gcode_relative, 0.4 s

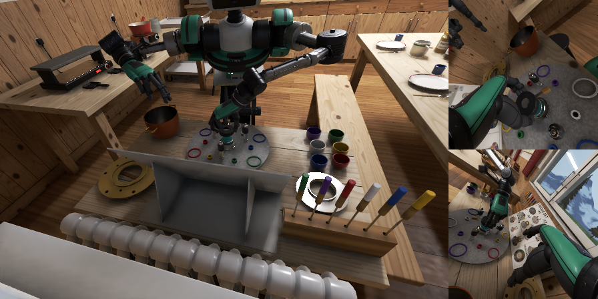R 545 -250 944, 14 21 -97, 55 79 25, 96, tips 15 -12 123, 23 106 124, 6 106 125, -10 40 67, -21 39 60. L 534 -25 803, -1 0 -100, 8 100 0, 52, tips 15 -13 125, 24 -80 125, 6 -79 125, -10 -43 56, -22 -42 51. Base. Camera 1156 61 1261, -73 -12 -67, -9 99 -7

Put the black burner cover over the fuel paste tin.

T2 G91 G1 X-0.5 Y-1.0 Z-13.5 A-0.1 B0.1 C-2.7 S36.4
